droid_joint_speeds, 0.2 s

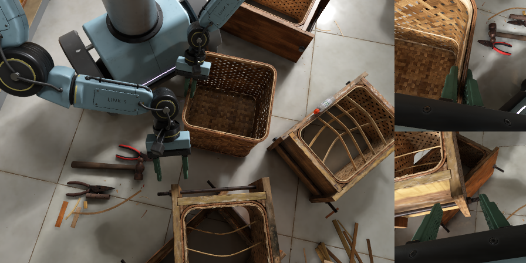R joints 41 19 -77 72 -4 -72 -81, 541 -171 418, 65 -34 -67, -47 -89 -1, 61. L joints 35 23 -108 80 -12 -32 -102, 306 28 282, 41 -43 -81, -70 -71 3, 10. Torso joints 7. Camera 656 -173 1179, -23 16 -96, 54 84 1

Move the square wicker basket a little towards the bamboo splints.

[0.08, -0.28, 0.04, -0.84, 0.15, 0.52, -0.09, 0.44, -0.07, 0.23, 0.06, -0.02, -0.22, 0.22, 0.09, 0.93, 0.000]
